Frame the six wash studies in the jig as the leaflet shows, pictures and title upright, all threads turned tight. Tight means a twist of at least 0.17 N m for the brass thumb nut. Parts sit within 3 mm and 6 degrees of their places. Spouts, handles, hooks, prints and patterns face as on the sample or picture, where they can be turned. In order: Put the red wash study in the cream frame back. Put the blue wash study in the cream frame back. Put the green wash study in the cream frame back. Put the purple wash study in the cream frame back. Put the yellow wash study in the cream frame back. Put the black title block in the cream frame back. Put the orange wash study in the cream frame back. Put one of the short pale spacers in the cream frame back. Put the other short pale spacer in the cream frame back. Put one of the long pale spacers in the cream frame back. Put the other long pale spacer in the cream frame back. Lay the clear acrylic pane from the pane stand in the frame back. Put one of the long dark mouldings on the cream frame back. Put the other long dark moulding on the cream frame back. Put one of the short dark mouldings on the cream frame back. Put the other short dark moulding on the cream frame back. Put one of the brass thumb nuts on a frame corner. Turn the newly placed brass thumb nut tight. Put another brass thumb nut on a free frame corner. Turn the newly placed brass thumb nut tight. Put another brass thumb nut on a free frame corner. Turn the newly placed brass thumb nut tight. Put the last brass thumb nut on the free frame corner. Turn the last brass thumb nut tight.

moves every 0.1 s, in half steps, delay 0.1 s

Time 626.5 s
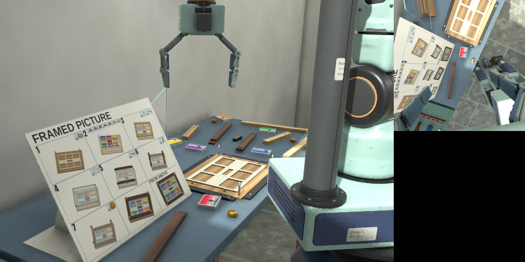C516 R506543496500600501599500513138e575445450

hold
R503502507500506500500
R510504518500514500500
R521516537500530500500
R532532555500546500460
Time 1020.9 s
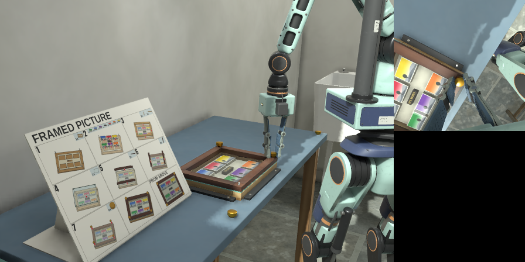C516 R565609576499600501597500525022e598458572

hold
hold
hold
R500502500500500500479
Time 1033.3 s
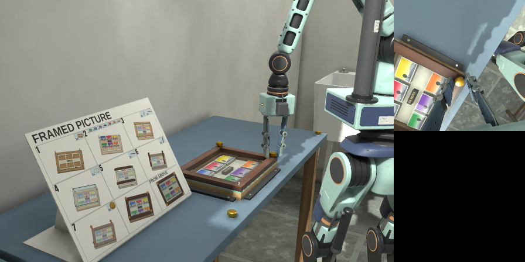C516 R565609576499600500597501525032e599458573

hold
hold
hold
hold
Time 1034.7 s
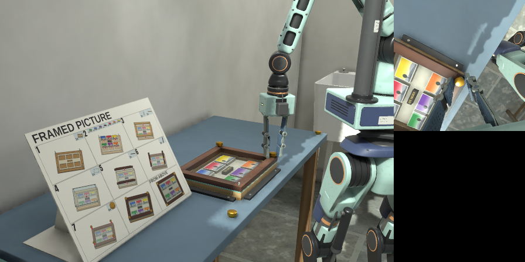C516 R565609576499600500597501525023e598458573

R500500500
hold
hold
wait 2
R500500500500500500510
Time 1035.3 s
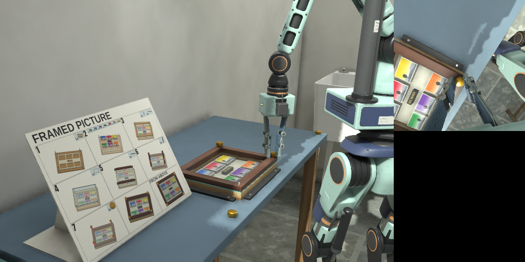C516 R565609576499600501597501524022e598458573

R500500500500500500509
hold
hold
R500502500500500500480
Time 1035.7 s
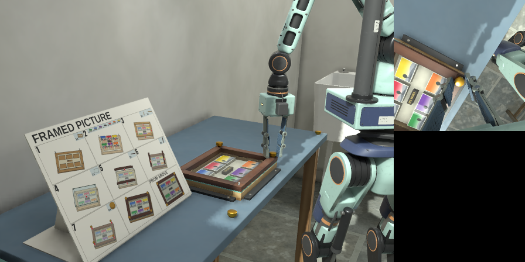C516 R565609576499600501597501524032e599458572

hold
hold
hold
hold
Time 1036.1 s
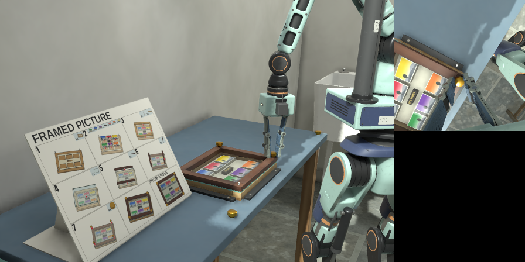C516 R565609576499600501597501524022e598458572

hold
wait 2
R500500500500498500510
R500500500500498500509
R500500500500500500500
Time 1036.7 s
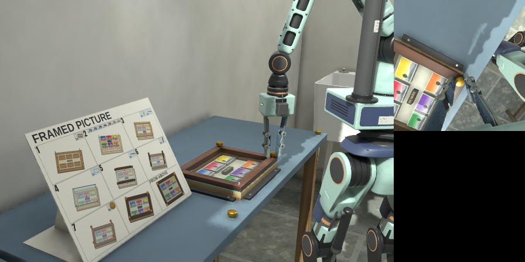C516 R565609576499600501597501525032e599458573

hold
R500502500500500500480
hold
hold
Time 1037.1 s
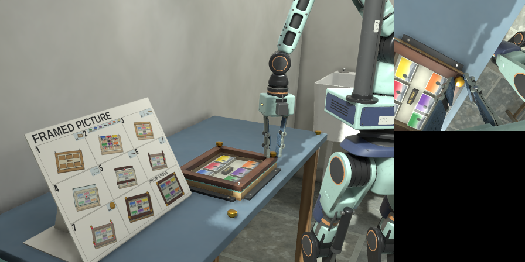C516 R565609576499600500597501525023e598458573

hold
hold
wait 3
R500500500500500500510
R500500500500500500509
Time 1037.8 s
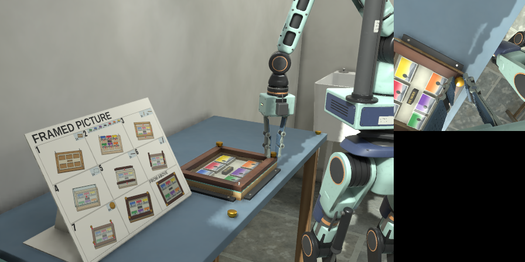C516 R565609576499600500597501525022e598458573

hold
hold
R500502500500500500480
hold
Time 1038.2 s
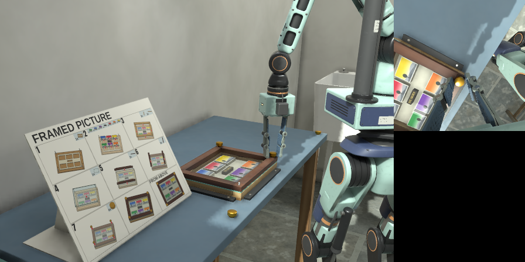C516 R565609576499600500597501525030e598458573

hold
hold
hold
hold
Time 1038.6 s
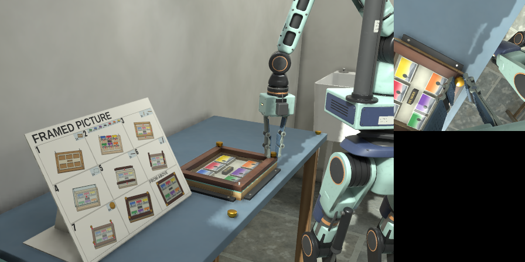C516 R565609576499600501597501525022e598458573

hold
hold
R500500500500500500510
R500500500500500500509
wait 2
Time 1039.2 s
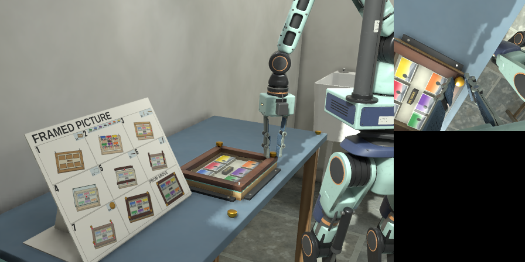C516 R565609576499600500597501525032e599458573

R500502500500500500480
hold
hold
hold
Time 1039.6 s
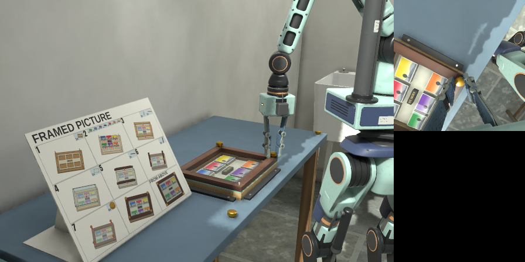C516 R565609576499600500597501525023e598458573

hold
hold
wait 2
R500500500500500500510
hold
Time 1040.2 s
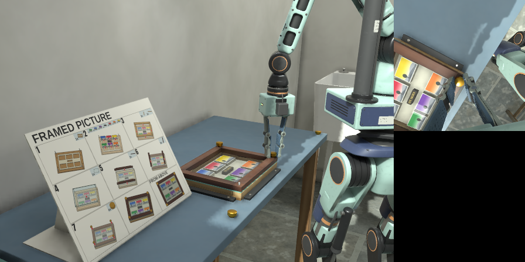C516 R565609576499600501597500525023e598458573

hold
hold
R498502500500500500479
hold
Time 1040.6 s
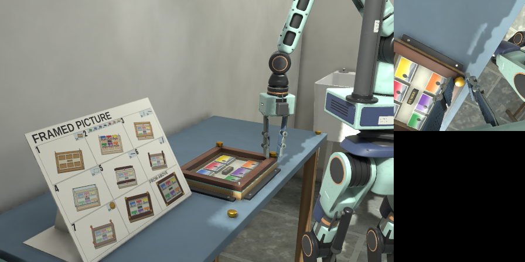C516 R565609576499600501597501525032e599458573

hold
hold
hold
hold
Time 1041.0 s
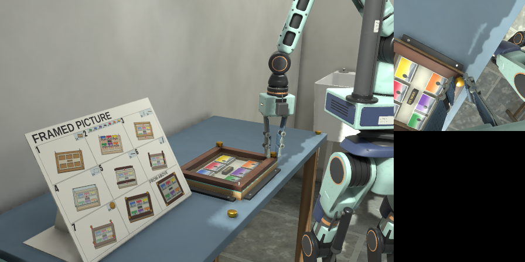C516 R565609576499600501597500525022e598458573

hold
hold
R500500500500500500510
hold
hold
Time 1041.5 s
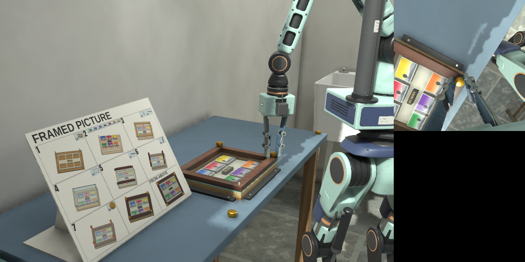C516 R565609576499600501597500525033e599458573

hold
R500502500500500500479
hold
hold
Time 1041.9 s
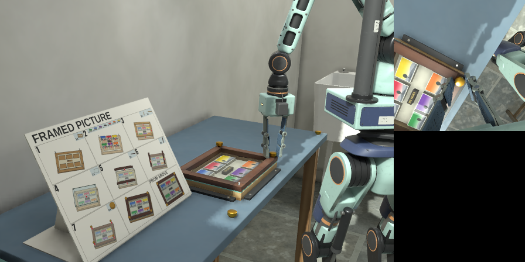C516 R565609576499600500597501525023e598458573

hold
hold
hold
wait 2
R500500500500500500510
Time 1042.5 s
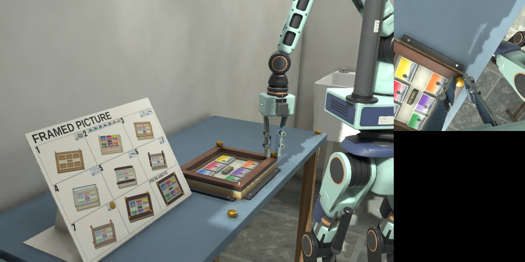C516 R565609576499600501597501525022e598458573

hold
hold
hold
R500502500500500500479
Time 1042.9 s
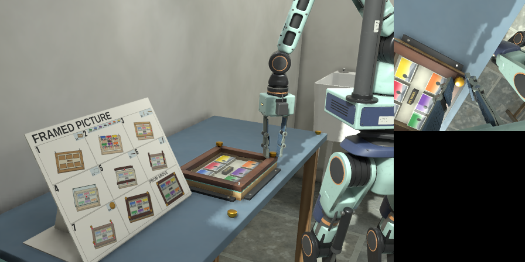C516 R565609576499600501597501525032e599458573

hold
hold
hold
hold
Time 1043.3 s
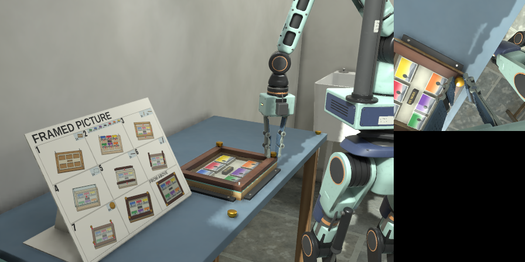C516 R565609576499600500597501525022e598458573

hold
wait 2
R500500500500500500510
hold
hold
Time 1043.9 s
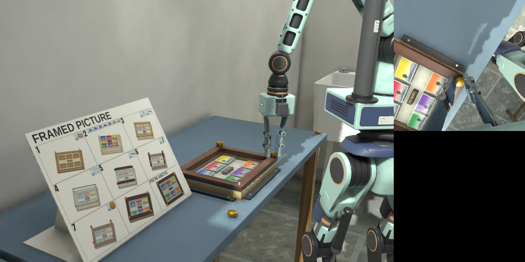C516 R565609576499600501597500525029e599458573

hold
R498502500500500500479
hold
hold
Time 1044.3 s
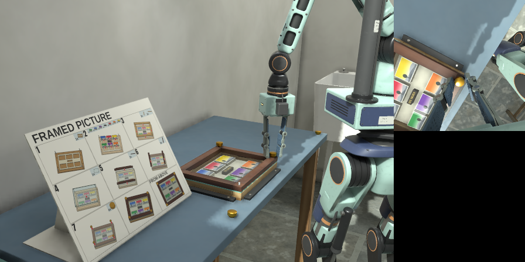C516 R565609576499600500597501525023e598458573

hold
hold
hold
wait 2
R500500500500500500510
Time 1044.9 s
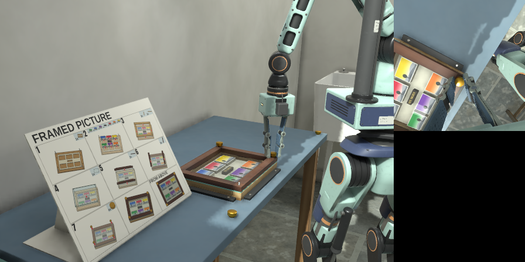C516 R565609576499600501597501525022e598458573

hold
hold
hold
R500502500500500500479
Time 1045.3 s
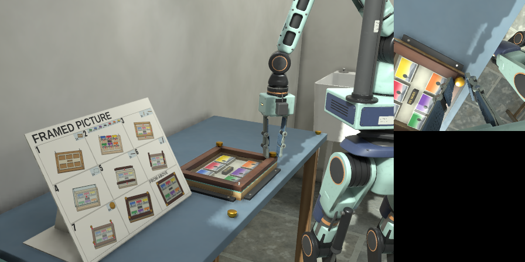C516 R565609576499600501597501525032e598458573

hold
hold
hold
hold
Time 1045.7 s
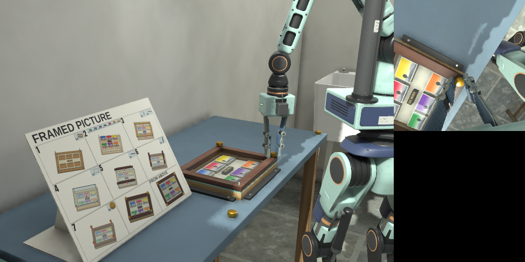C516 R565609576499600501597501525022e598458573

hold
hold
hold
R500500500500500500510
hold
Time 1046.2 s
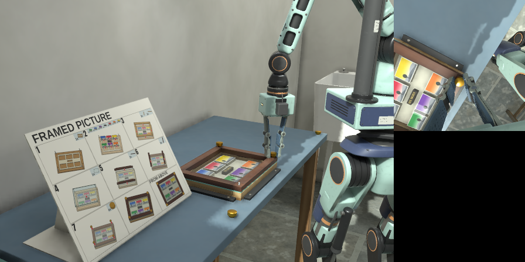C516 R565609576499600501597501525025e598458573

hold
hold
R500502500500500500479
hold
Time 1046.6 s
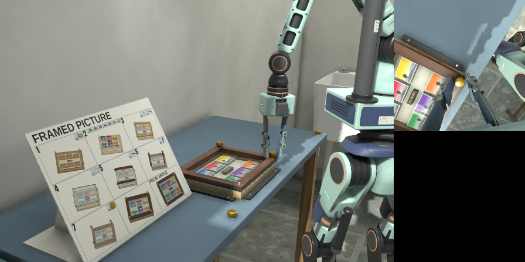C516 R565609576499600500597501525032e599458573

hold
hold
hold
hold
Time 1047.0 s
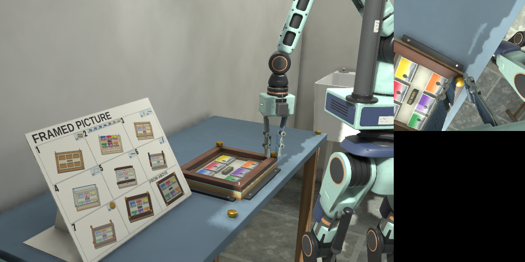C516 R565609576499600501597501525022e598458573

hold
hold
R500500500500500500510
hold
hold
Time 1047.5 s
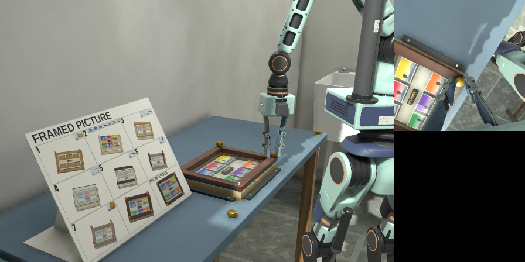C516 R565609576499600501597500525032e599458573

hold
R498502500500500500480
hold
hold
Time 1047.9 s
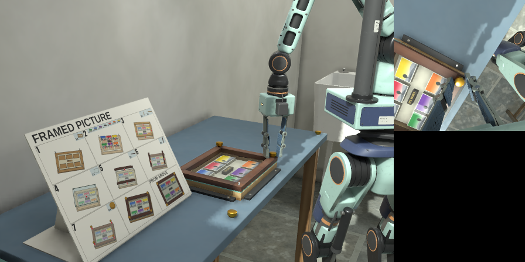C516 R565609576499600501597501525024e598458573

hold
hold
hold
hold
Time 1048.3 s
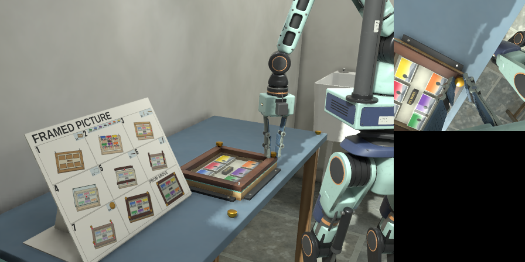C516 R565609576499600501597501525022e598458573

hold
R500500500500500500510
hold
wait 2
R500502498500500500479
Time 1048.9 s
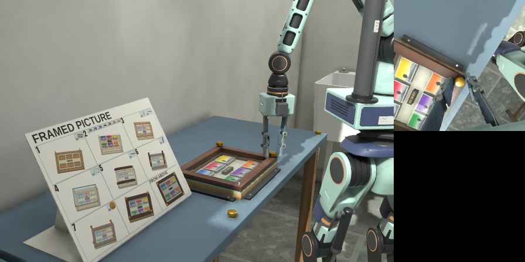C516 R564609576499600501597501525032e598458573

hold
hold
hold
R500500500
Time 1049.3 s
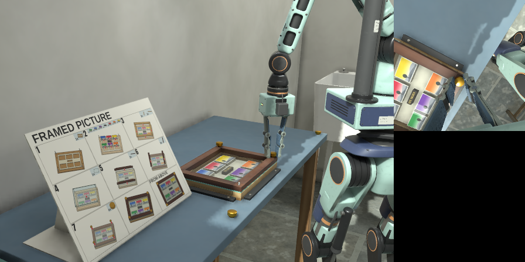C516 R565609576499600501597501525023e598458572

hold
hold
hold
R500500500500500500510
hold
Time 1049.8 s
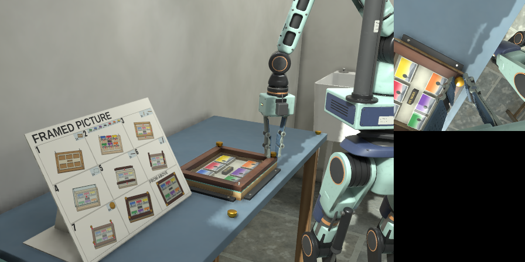C516 R565609576499600501597501525022e598458572

hold
hold
R500502500500500500479
hold
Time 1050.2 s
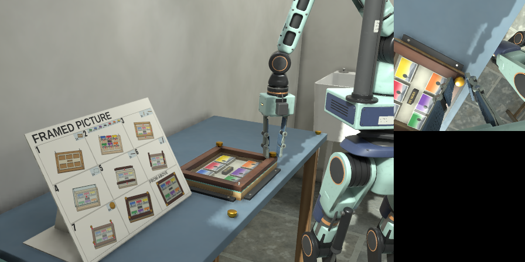C516 R565609576499600501597501525030e599458572

hold
hold
hold
hold
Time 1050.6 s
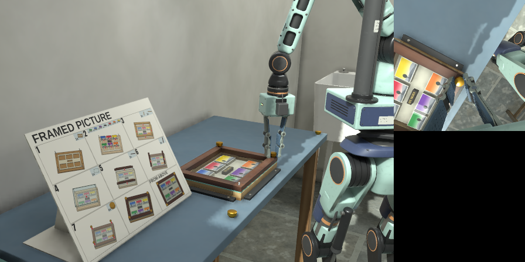C516 R565609576499600501597501525022e598458572

hold
hold
R500500500500500500510
hold
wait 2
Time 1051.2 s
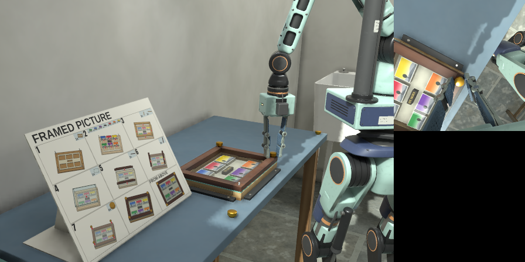C516 R565609576499600501597501525032e599458572

R500502500500500500479
hold
hold
hold
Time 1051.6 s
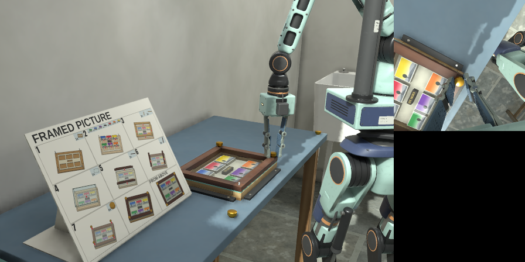C516 R565609576499600501597501525023e599458573

hold
hold
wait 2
R500500500500500500510
hold
